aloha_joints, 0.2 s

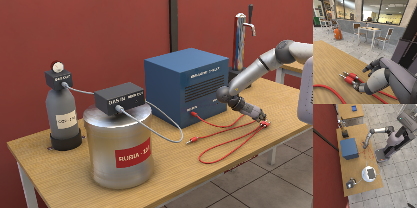R joints 88 19 48 72 103 103 55, 436 -217 59, 10 -66 -74, -99 -15 0, 23, tips 13 15 104, 12 64 105, 5 37 62, -9 34 55. Torso joints 762. Base. Camera -375 964 749, 72 -56 -41, -62 -78 -4
[1.535, 0.325, 0.844, 1.249, 1.789, 1.801, 0.959, 0.28, 0.013, 0.015, 0.104, 0.012, 0.064, 0.105, 0.005, 0.037, 0.062, -0.009, 0.034, 0.055, 0.762, 0.000, 0.000, 0.000]

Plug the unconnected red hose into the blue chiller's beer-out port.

[1.516, 0.314, 0.839, 1.208, 1.780, 1.793, 0.934, 0.28, 0.013, 0.015, 0.104, 0.012, 0.064, 0.105, 0.005, 0.037, 0.061, -0.009, 0.034, 0.055, 0.762, 0.000, 0.000, 0.000]
